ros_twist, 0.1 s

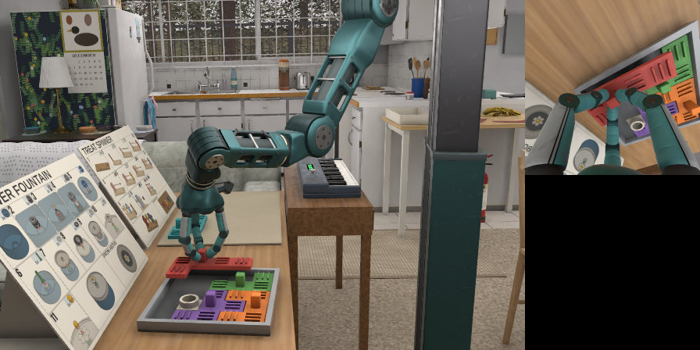R 407 308 871, 0 1 -100, -61 80 1, 15, tips 0 -15 151, 12 7 152, -16 9 152. Base. Camera 57 1227 1264, 22 -95 -23, -97 -22 -2

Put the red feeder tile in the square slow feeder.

twist: {linear: {x: 0.001, y: -0.006, z: -0.062}, angular: {x: 0.00, y: 0.00, z: 0.00}}
gripper: {position: 0.000}
thumb: {thumb_x: 0.000, thumb_y: 0.000, thumb_z: 0.000}
index: {index_x: 0.000, index_y: 0.000, index_z: 0.000}
middle: {middle_x: 0.000, middle_y: 0.000, middle_z: 0.000}
cmd_vel: {linear: {x: 0.000, y: 0.000}, angular: {z: 0.00}}
